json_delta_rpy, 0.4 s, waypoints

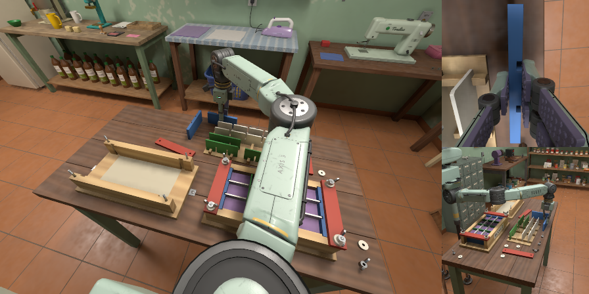R 856 187 56, 0 1 -100, 100 -8 0, 11. Base. Camera 232 21 547, 65 18 -74, 27 -96 0

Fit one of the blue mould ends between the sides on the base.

{"arm": {"position": {"x": -19.8, "y": 18.6, "z": 74.8}, "rotation": {"roll": -0.2, "pitch": -0.1, "yaw": -4.5}, "grip": 0.00}, "base": {"forward": -0.2, "left": -0.1, "turn_left": 0.0}}
